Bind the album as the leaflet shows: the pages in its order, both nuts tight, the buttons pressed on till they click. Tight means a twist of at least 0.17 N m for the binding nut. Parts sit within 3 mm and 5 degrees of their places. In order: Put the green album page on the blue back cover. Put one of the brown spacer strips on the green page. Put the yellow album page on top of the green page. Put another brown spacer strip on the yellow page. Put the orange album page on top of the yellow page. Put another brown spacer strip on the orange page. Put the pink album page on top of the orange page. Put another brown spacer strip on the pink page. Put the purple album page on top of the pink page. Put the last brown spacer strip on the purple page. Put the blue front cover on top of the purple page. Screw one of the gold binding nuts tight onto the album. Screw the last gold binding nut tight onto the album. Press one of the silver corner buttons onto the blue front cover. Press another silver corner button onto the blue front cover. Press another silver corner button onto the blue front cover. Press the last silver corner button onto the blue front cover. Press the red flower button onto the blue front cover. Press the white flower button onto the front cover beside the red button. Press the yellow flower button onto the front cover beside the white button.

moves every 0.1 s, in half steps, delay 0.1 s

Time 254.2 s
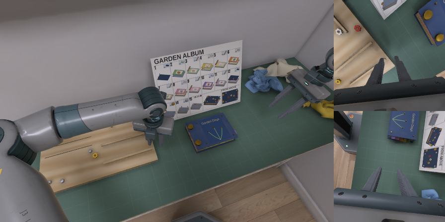C554 R616651359471595491469499595050e693600303 L487666330501600500599499483034e413588288

R527492502 L339502485501466502500e417500395
L340502487500466500500
L340502487500466500500
L339502485500466500500
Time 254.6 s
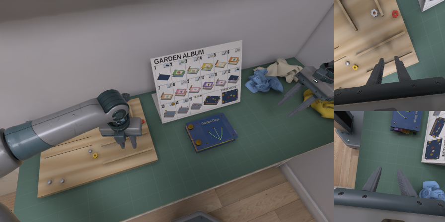C554 R623650360475597492469500595050e695598301 L461666328500600501600500503034e398588270

L339502485499466503500e453504409
Re499496503 L346502486501466502500e459506415
L373508489501472502500e474502439
L406514490501480502500e483506457
